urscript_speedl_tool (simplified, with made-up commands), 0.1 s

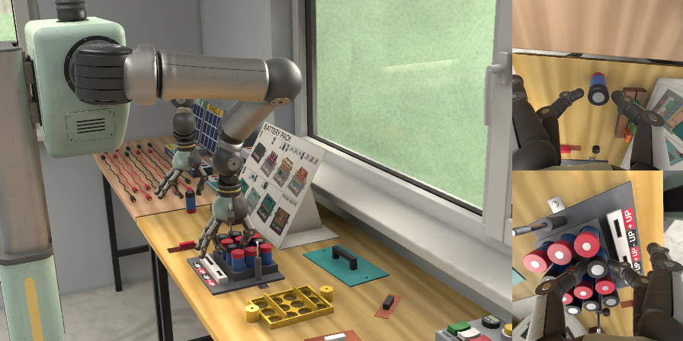R -90 681 1543, -1 100 0, -99 -1 -13, 27, tips 0 -23 145, 23 78 145, 0 21 146, -23 86 142. L -246 685 2007, 0 100 0, 92 0 38, 42, tips 0 31 145, 23 -102 129, 0 -29 147, -23 -102 129. Base. Camera 754, -1 29 96, 100 4 0

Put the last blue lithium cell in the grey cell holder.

right: speedl(in_tool([0.000, 0.000, 0.000, 0.00, 0.00, 0.00]), a=5)
right: rq_move(198)
right: set_thumb([0.000, 0.000, 0.000])
right: set_index([0.000, 0.000, 0.000])
right: set_middle([0.000, 0.000, 0.000])
right: set_ring([0.000, 0.000, 0.000])
left: speedl(in_tool([0.000, 0.000, 0.000, 0.00, 0.00, 0.00]), a=5)
left: rq_move(189)
left: set_thumb([0.000, -0.012, 0.000])
left: set_index([0.000, 0.000, 0.000])
left: set_middle([0.000, 0.015, 0.000])
left: set_ring([0.000, 0.000, 0.000])
set_base([0.000, 0.000, 0.00])
